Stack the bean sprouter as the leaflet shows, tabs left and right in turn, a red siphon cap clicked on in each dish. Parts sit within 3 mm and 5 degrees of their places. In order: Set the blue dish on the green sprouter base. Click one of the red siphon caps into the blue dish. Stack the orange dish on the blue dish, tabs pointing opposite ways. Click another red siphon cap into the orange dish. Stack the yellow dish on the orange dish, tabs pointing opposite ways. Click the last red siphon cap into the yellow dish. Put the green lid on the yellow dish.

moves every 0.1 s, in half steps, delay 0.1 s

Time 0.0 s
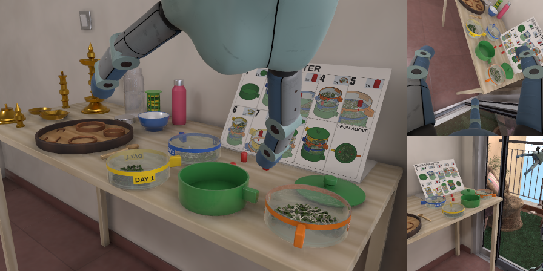C516 R497503320478554581596497528142t500418647i571541647m429541647e441420283

hold
B504502500
B513508500
B525515500
B536521500
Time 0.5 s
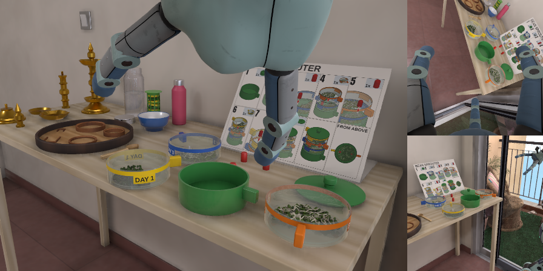C516 R497503323478554581596497528142t500418647i571541647m429541647e441420286

B545527501
B551530501
B552531501
B549529500
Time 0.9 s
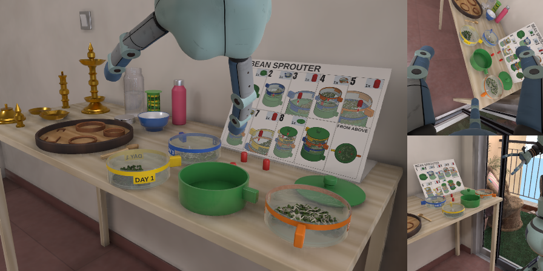C516 R493503347478554581596497528142t500418647i571541647m429541647e437420307

B545526500
B537521500
B525515501
B513508501
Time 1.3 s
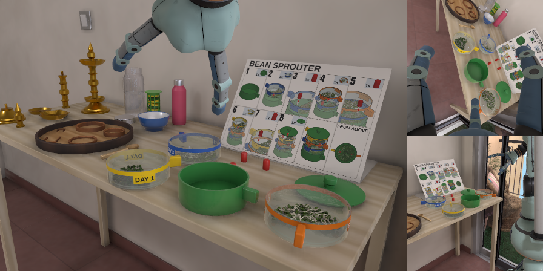C516 R489503369478555581596497528142t500418647i571541647m429541647e434420329

hold
hold
hold
hold
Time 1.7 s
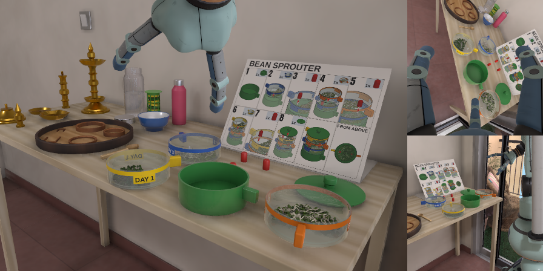C516 R489503370478554581596497528142t500418647i571541647m429541647e433420333

hold
hold
hold
R502508517496504507500t500507500i494497500m506497500
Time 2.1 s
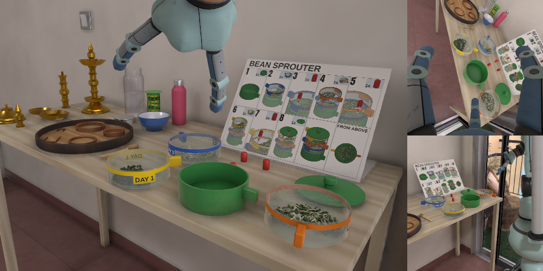C516 R489503370478554581596497528142t500418647i571541647m429541647e433420333

R504518537493510515500t500512500i490494500m510494500
R509532559488518524500t500511500i490494500m510494500
R512544577485524531500t500509499i491495499m509495499
R512556595482530537500t500506500i491495500m509495500
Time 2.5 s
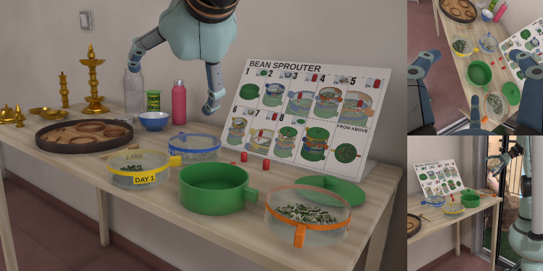C516 R490508380478557579597512519123t500430647i560535647m440535647e435420334

R513562607480534540500t500505500i490495500m510495500
R513566610480534543500t500505500i490494500m510494500
R513570610480536543500t500507500i490494500m510494500
R515570611480538540500t500508500i490494500m510494500
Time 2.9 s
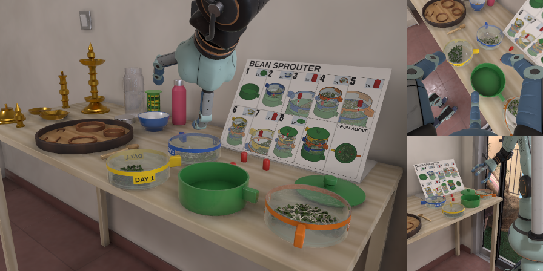C516 R493522402477562575590543492101t500438647i549528647m451528647e443424341

R513568610480538540500t500508500i490494500m510494500
R513568610480540540500t500508500i490494500m510494500
R513570610479540538500t500508500i490494500m510494500
R513570610479540538500t500509500i489494500m511494500
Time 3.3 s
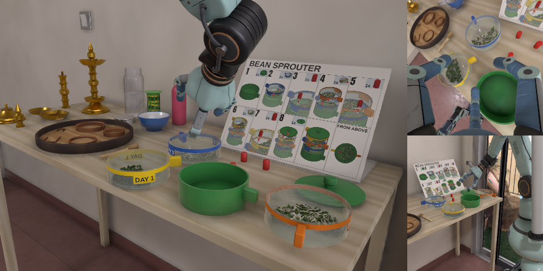C516 R495537426478567571567563461076t500448647i537521647m463521647e454432353

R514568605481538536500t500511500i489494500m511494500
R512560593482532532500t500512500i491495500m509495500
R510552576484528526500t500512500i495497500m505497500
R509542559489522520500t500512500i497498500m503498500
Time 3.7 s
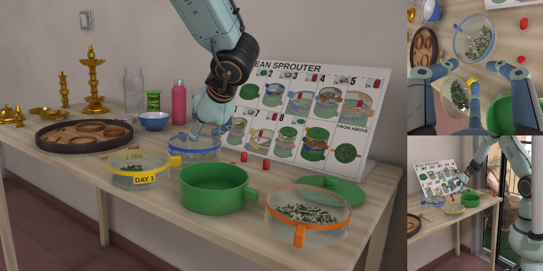C516 R498551447478572566537569438049t500461647i525515647m475515647e461443367

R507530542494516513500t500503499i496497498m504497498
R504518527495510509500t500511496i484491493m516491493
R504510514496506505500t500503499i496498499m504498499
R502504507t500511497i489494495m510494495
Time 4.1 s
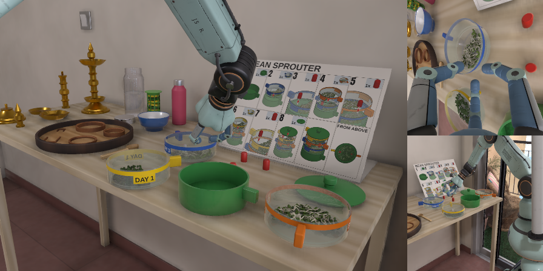C516 R499556455477573564524568431027t500473645i516509643m484509643e464451374

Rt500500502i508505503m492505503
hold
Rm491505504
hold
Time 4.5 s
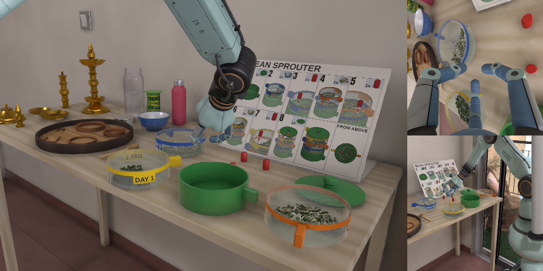C516 R499557456478573564523568430032t500474646i520512645m480512645e465452375

Ri502501501
R497500500501502498500
R485498509504510498500
R469494521507520495500
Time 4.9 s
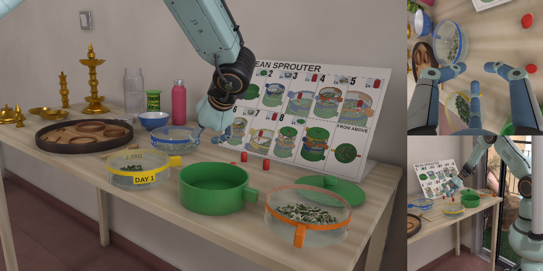C516 R498557456479573565523568431037t500474646i523513647m477513647e464451375

R448494535508530494500
R431496546507538495500
R422500550503542500500
R422500550499542504500
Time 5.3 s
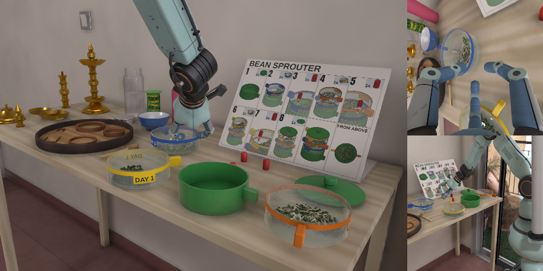C516 R487556464498570571508571430037t500474646i523514647m477513647e455446377

R436500543498534506500
R452502533495524506500
R469502521496516505500
R484502513497510503500
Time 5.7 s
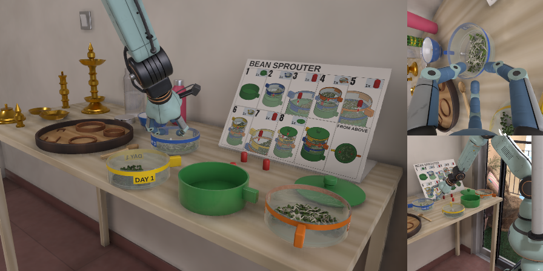C516 R474556472511572568489569429037t500474646i523514647m477513647e443443381

R495500506
R499500502
hold
hold
R500514500
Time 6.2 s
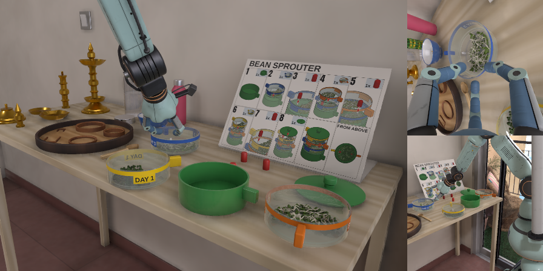C516 R473556473512573568487569428037t500474646i523514647m477513647e442444382

R500530500
R500542500
R500546500500498500500
R500542500
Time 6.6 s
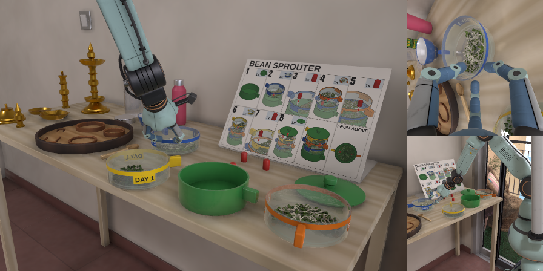C516 R473563473512573568487569428037t500474646i523514647m477513647e443447385

R501532498t500505500i496497500m504498500
R501522498
R500514500t500505500i495497500m505497500
Rt500501500i498499500m502499500
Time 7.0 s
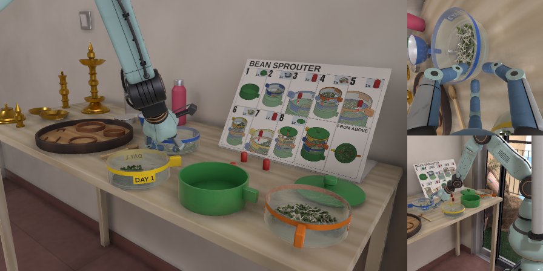C516 R473569473511573568487569428029t500478646i520511647m480511647e445451388

Rt500504499i494497498m506497498
Rt500506498i493496497m507496497
Rt500505498
hold
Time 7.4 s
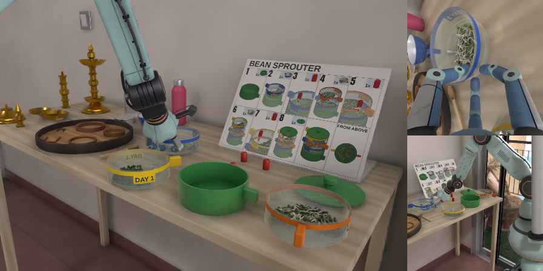C516 R473570473511573568487569428016t500482645i513508644m487508645e445452389

Rt500504499i497498499m503498499
Rm502498500
Ri499499500
Rt500505498
Ri499498500
Rm501498499
hold
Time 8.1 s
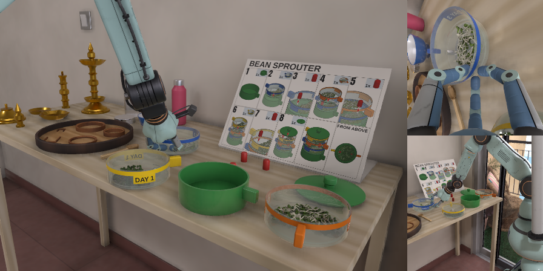C516 R473570473511573567487568428013t500483646i511507644m489507645e445452389

R500492500
R501474498
R506460489500498500500
R514458470500496500500
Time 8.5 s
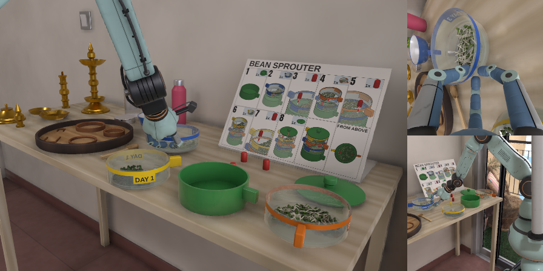C516 R473566473511573567488568428013t500483646i511507645m489508644e444450387

R525462445500492500500t500505498i499497499m501496499
R535464423502488501500
R543464403502486501500
R548464392500484500500
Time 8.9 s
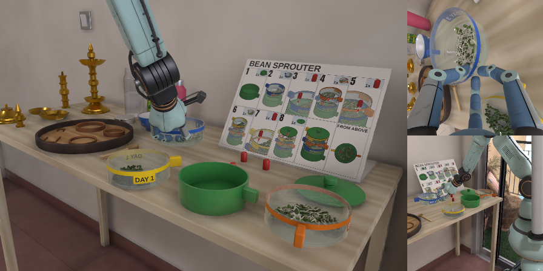C516 R479558460506573568492568427013t500483646i511507645m489507644e446442378

R551466384500482500500
R553470383500482500500
R553478383500482500500
R554486381500482500500
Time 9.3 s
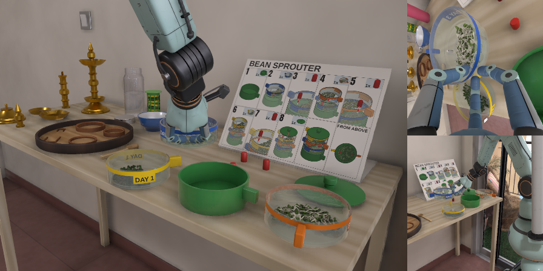C516 R490551435498573568502568427012t500483646i511507645m489507644e451435364

R554492381500482500500
R553496383499480502500t500506498i500497499m500497500
R549500393499482502500
R544504406500486500500
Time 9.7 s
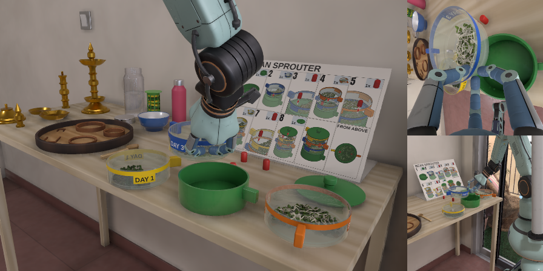C516 R501550410488573567512568428012t500484646i511507644m489507645e458434353

R534506424500488500500t500504498i498498499m502498499
R527506445500490500500
R518506463
R511504478500498500500
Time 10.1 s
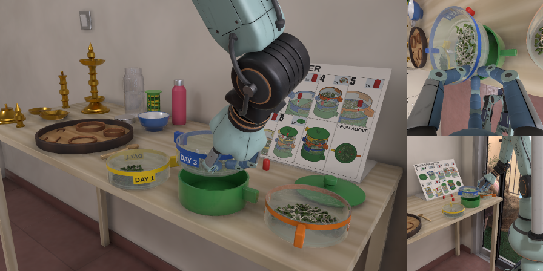C516 R508551395483573566518568429012t500484646i511507644m489507645e465436346

R505500488500498500500
hold
hold
hold
R500510503500500497500
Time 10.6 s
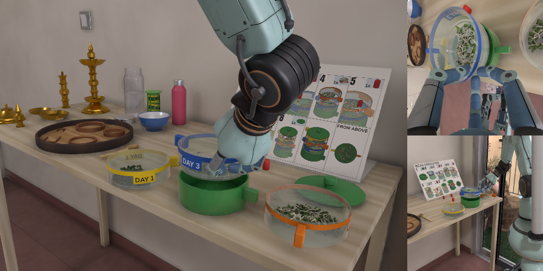C516 R509551392482574565518568429011t500484646i510507644m490507644e467437345

R500520503498500493500
R502524501
R500520500500500497500
R500516500
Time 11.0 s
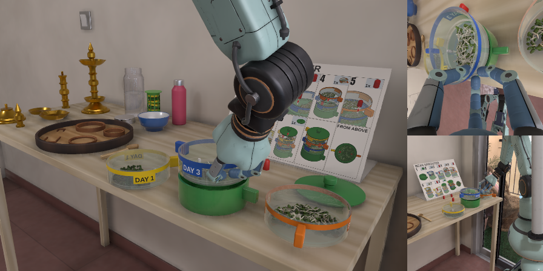C516 R509555393485575564520566428011t500484646i510507644m490507644e468438346

R500512500t500503498i499499499m501499499
R500506500500500500500t500501500i500499500m500499500
R500502500t500499500i501501500m499501500
Rt500497500i503502501m497502501
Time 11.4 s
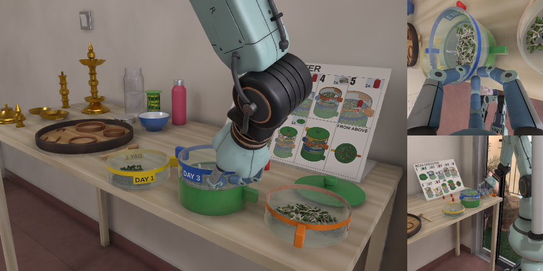C516 R509557393485575564521566428011t500483646i510506644m490507644e469439346

Rt500495500i505503501m495503501
Rt500492500i509505501m491505501
Rt500494500i509504501m491504501
Ri507503501m493503501
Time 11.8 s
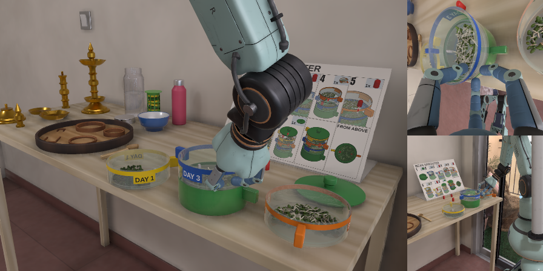C516 R509557393485575564521566428026t500476646i516510645m484511645e469439346

Ri504502501
Ri502501501m498501501
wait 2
R499482502
R500464503t500504500i497498500m503498500
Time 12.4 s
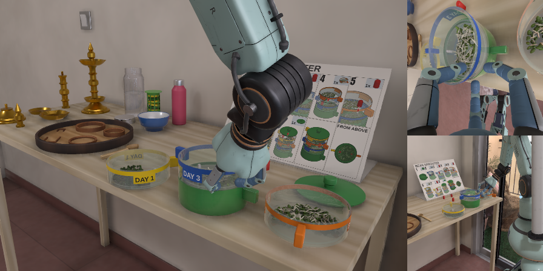C516 R509557393485575564521566428035t500474646i522513646m478513646e469439346

R504448514498496496500t500503499i497498499m504497498
R507442532496492492500t500503500i498499500m502498500
R513446560494486485500t500502499i497498499m503498499
R521454585493480476500t500501501i500500501m500500501
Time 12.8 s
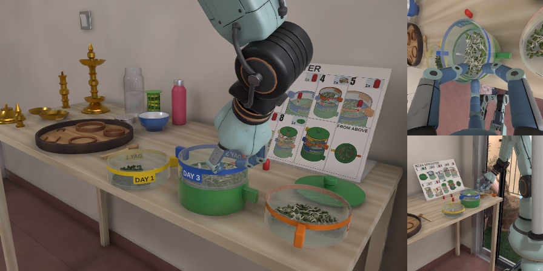C516 R510548396485576563525565428029t500477646i519511646m481511646e463435346

R526468607492476472500t500502500i497498499m503499499
R530482618490472471500t500498501i501501501m499501501
R530496624490470468500t500499501i501500501
R529506622489470470500
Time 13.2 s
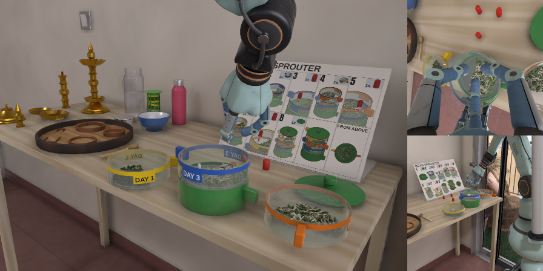C516 R515540417490583556549553430026t500479646i518510646m482510646e459435355

R529524619489470473500
R528540614489470475500
R527552608487472479500
R525556601487474481500
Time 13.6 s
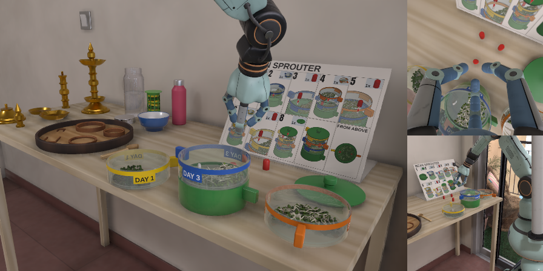C516 R521545443495589546573535441028t500478647i519511647m481511647e464446369

R521554585489478485500
R517550568490482490500
R513542550494488492500
R510532535495492493500
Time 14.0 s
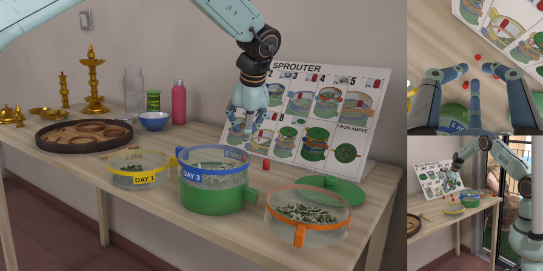C516 R525556462498593537585521452029t500478647i520511647m481511647e469465382

R506520521498494496500
R504512511
R502504504
R500504500500500500500
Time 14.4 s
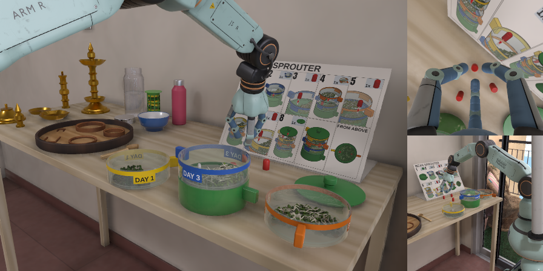C516 R527561467499594535588517455029t500478647i520511647m481511647e471473386

hold
R500500500
R500502500
R498518499
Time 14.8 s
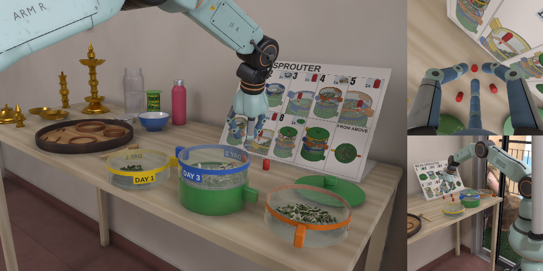C516 R527561467499594535588517455029t500478647i520511647m481511647e471473387

R498536499
R498546499
R498544499498500499500
R498532499
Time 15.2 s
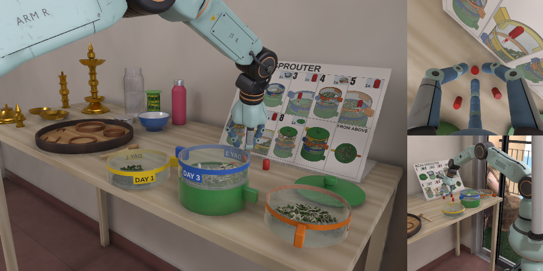C516 R526570467499594534588517455029t500478647i520511647m481511647e472477388

R500516500500500500500
R500508500
hold
hold
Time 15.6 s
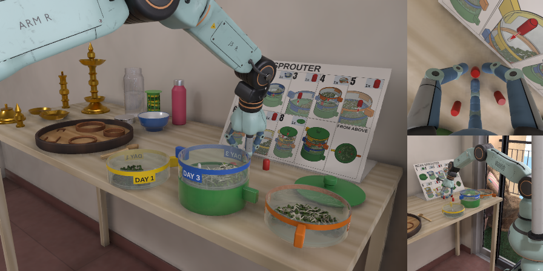C516 R526572467499594534588517455029t500478647i520511647m481511647e472478388

Rt500506500i495497500m504497500
hold
Rt500507500i495497500m505497500
Rt500506500i494497500m505497500
Rt500506500i494497500m505497500
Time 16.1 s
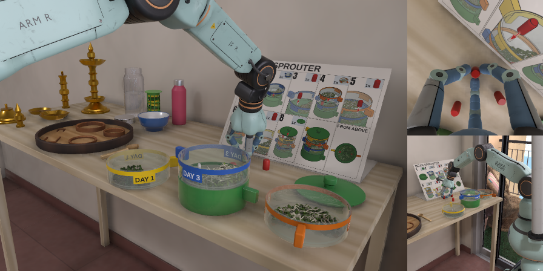C516 R526572467499594534588517455018t500484647i515508647m485509647e472478388

Rt500503499i497499499m502499499
Rt500506496i493496495m507496496
Rt500510494i487492492m512493493
Rt500512493i485491490m515492491
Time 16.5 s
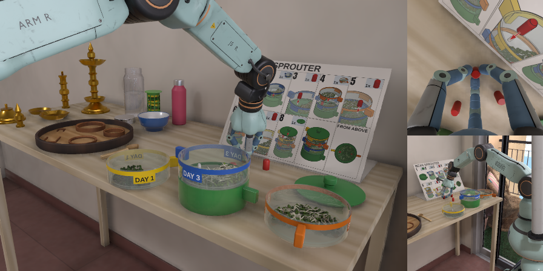C516 R526572467499594534588517455014t500486647i513508647m487508647e472478388

Ri486491492m514492492
Rt500511495
hold
hold
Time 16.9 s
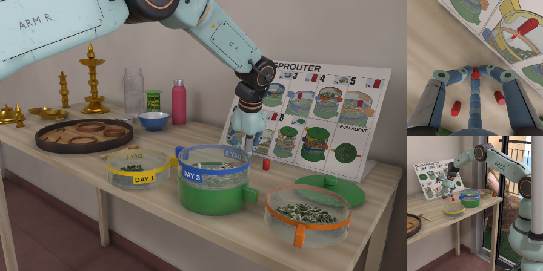C516 R526572467499594534588517455012t500487646i513508647m487508646e472478388

R501480498
R498460496500498500500
R488450480498488499500
R473450460497476500500
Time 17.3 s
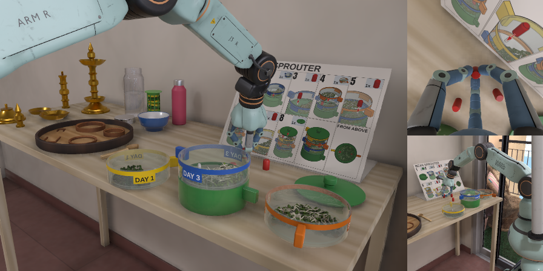C516 R526567466499594534589517457013t500487647i513507647m487508646e471473386

R461446437496462499500
R450440420494452498500
R442436410494446498500
R438434405494444498500
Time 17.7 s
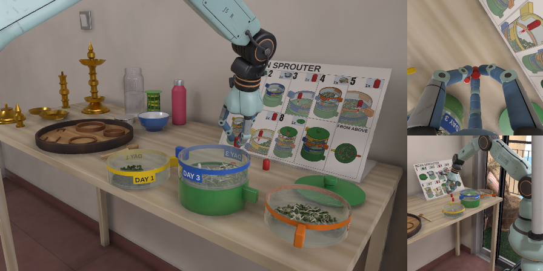C516 R518556454492595531597514480013t500487647i513507647m487508646e467459380

R437442404494442498500
R440456406493442496500
R445482413494446498500
R451508424495454496500
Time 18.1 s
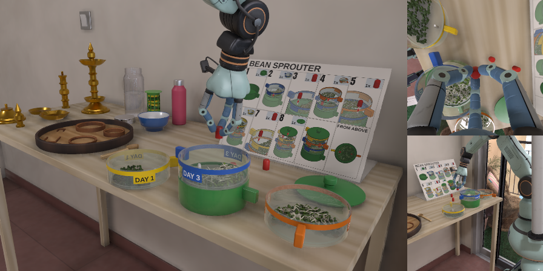C516 R504544431484596521596510525013t500487647i513507647m487508646e456440367

R462524443497464497500
R473528460496474499500
R485522474497486500500
R493512486500492500500
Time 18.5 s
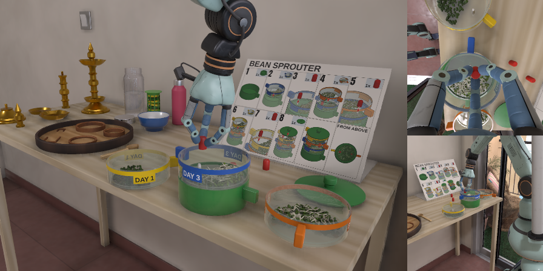C516 R497548420482597516589509546013t500487647i513507647m487508646e454437365

R497504495
hold
Rt500510495i486492492m513491492
hold
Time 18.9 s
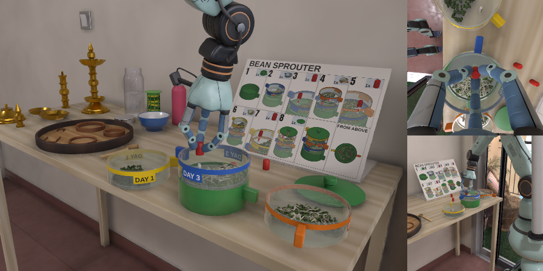C516 R496550418481597516587509549013t500487647i513507647m487508646e454437365

R500502500
R500512500497504500500
R499524502496506499500
R499526502
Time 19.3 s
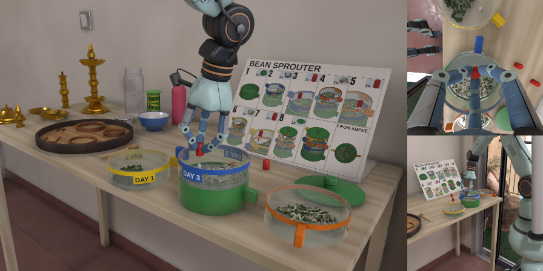C516 R496551418481597515587510548013t500487647i513508647m487507646e454438365

R499522502500502500500
R500520500
R500520500
R500516500
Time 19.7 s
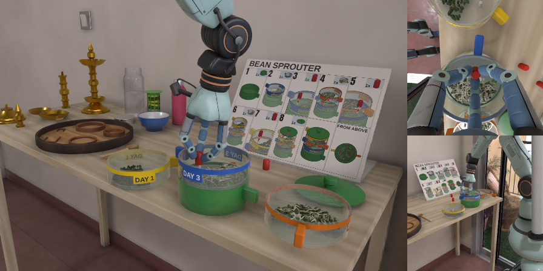C516 R496556419482597514588510546013t500487647i513508647m487507646e456440367

R500512500
hold
hold
hold
